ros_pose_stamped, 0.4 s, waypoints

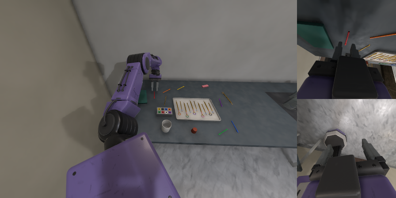R 415 -322 1025, 0 0 -100, 0 -100 0, 94. L 414 590 849, -25 -43 -87, 87 -50 0, 28. Base. Head 63 48. Camera 86 70 1401, 31 60 -74, 89 -46 0
right_pose: {position: {x: 0.4151, y: -0.3216, z: 1.0251}, orientation: {x: -1.000, y: 0.000, z: 0.000, w: 0.000}}
right_gripper: {position: 0.0940}
left_pose: {position: {x: 0.4139, y: 0.5897, z: 0.8495}, orientation: {x: 0.837, y: 0.483, z: -0.224, w: 0.129}}
left_gripper: {position: 0.0280}
base: {forward: 0.0000, left: 0.0000, turn_left: 0.000}
head: {pan: 1.091, tilt: 0.832}

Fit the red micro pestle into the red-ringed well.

right_pose: {position: {x: 0.4153, y: -0.3217, z: 1.0250}, orientation: {x: -1.000, y: 0.000, z: 0.000, w: 0.000}}
left_pose: {position: {x: 0.4139, y: 0.5893, z: 0.8168}, orientation: {x: 0.837, y: 0.483, z: -0.224, w: 0.129}}
